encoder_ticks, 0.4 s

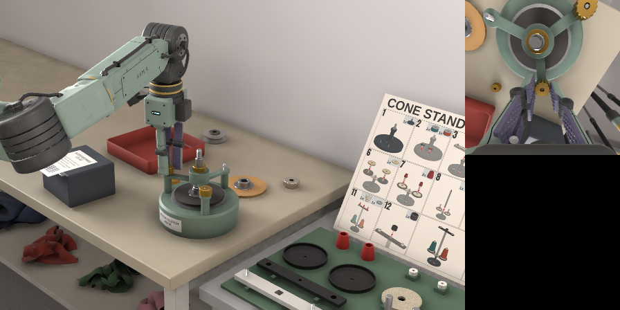R joints 108 103 -72 123 111 -97 88, 499 -258 916, 0 0 -100, -93 -36 0, 23. Torso joints 592. Base. Camera -433 -1293 1571, 67 62 -42, 69 -73 2
3275,3225,1229,3452,3310,944,3049,23,592,0,0,2048

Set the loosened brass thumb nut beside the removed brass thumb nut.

3269,3202,1239,3451,3300,924,2427,15,592,0,0,2048
